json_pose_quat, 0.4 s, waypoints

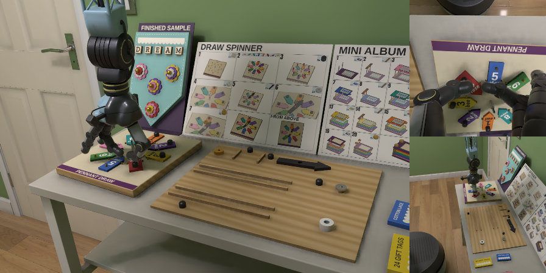R 628 -30 54, 2 7 -100, 20 98 7, 16, tips 0 -21 158, 30 115 165, 0 18 160, -30 116 164. Camera -135 -589 495, 84 36 -40, 36 -93 -8
{"arm": {"position": [0.628, -0.030, 0.054], "rotation": [0.006, 0.099, 0.994, 0.035], "gripper": 0.016, "thumb": [0.000, -0.021, 0.158], "index": [0.030, 0.115, 0.165], "middle": [0.000, 0.018, 0.160], "ring": [-0.030, 0.116, 0.164]}}

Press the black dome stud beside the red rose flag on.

{"arm": {"position": [0.632, -0.018, 0.038], "rotation": [0.006, 0.096, 0.995, 0.033], "gripper": 0.019, "thumb": [0.000, -0.022, 0.158], "index": [0.030, 0.124, 0.157], "middle": [0.000, 0.020, 0.160], "ring": [-0.030, 0.125, 0.157]}}
